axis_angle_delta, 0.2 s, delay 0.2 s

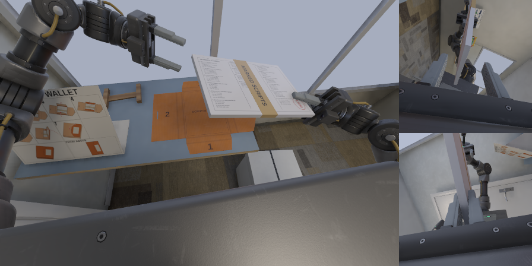R 362 -320 318, 30 92 25, -1 26 -97, 11. L 490 -17 397, -43 -87 -23, 2 -26 97, 60. Base. Camera 117 -12 625, 50 -8 -86, -16 -99 0

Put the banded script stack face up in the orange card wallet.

right position: 0.0 0.1 0.2; rotation: 0.94 -0.33 0.00 1.2; gripper: 0.0
left position: -1.0 -1.8 -0.4; rotation: 0.38 -0.25 0.89 0.1
base: 0.0 0.0 0.0
